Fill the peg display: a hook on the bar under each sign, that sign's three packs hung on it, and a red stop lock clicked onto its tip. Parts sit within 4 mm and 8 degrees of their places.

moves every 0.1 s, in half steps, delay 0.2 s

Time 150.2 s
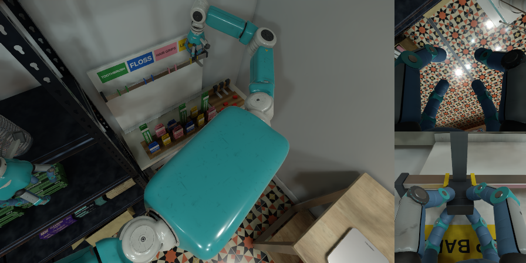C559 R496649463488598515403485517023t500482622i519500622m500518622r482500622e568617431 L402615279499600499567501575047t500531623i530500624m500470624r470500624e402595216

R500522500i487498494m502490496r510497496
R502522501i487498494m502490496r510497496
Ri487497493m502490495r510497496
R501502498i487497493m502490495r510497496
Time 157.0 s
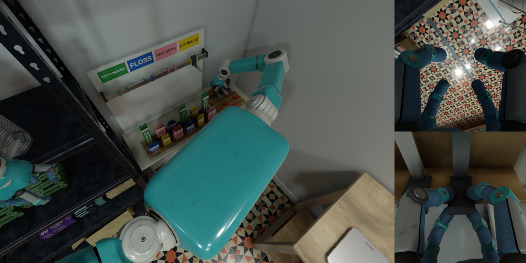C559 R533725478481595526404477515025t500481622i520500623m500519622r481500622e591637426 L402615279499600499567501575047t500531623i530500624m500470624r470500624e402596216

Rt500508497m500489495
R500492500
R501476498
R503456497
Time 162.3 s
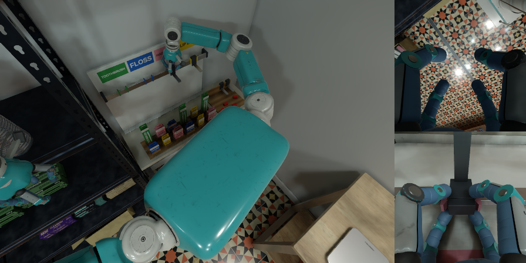C559 R468657444486598514403484516039t500474623i525500623m500526623r475500623e545623432 L402615279499600499567501575047t500531623i530500624m500470624r470500624e402595216

R506462492i504500500r496500500
R519460487
R534466481e530480501
R563484479e560482502
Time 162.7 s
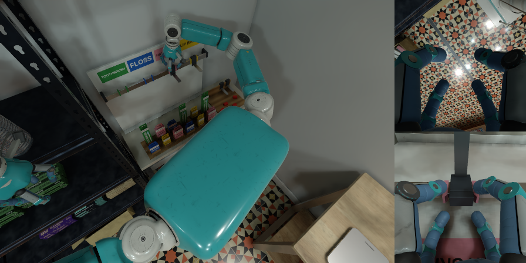C559 R469652443486598514403484516047t500470623i530500623m500530623r471500623e545621432 L402615279499600499567501575047t500531623i530500624m500470624r470500624e402595216

R589504479502500501500e591494502
R604520484
R607526486502500501500
R606536490503500500500
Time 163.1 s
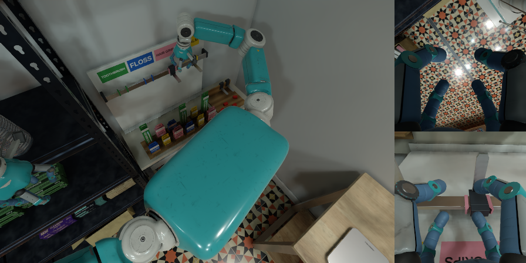C559 R483651439485598515403483516048t500469623i530500623m500531623r470500623e557618432 L402615279499600499567501575047t500531623i530500624m500470624r470500624e402595216

R602540495503500500500
R598546503502502501500
R596552511502502501500
R588560522502500501500
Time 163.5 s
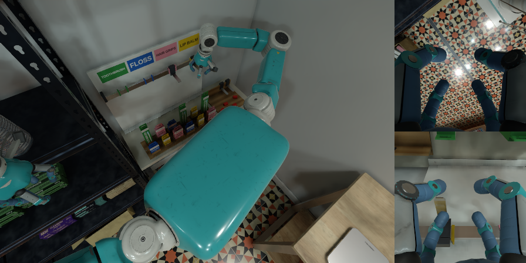C559 R508661438485597518403482516048t500469623i530500623m500531623r470500623e588615425 L402615279499600499567501575047t500531623i530500624m500470624r470500624e402595215

R579564533502500501500
R565570547503500503500
R551574557
R540576566503500503500
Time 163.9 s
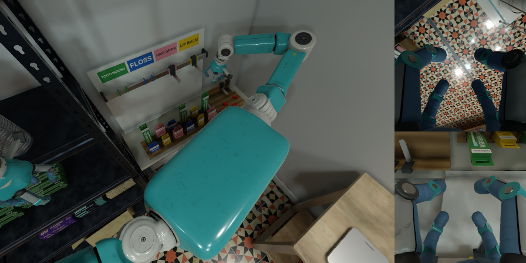C559 R524673444484597520403481515048t500469623i530500623m500531623r470500623e601610416 L402615278499600499567501575047t500531623i530500624m500470624r470500624e402595215

R532576572
R529574572504500501500
R532572572504502501500
R534572572504502501500
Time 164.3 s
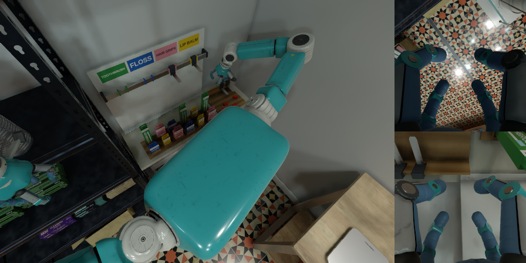C559 R533690459483596522403479515048t500469623i530500623m500531623r470500623e602612416 L402615279499600499567501575047t500531623i530500624m500470624r470500624e402595215

R537572571504500501500
R534568572503500503500
R530562568503500503500e475544521
R521548553e480536515
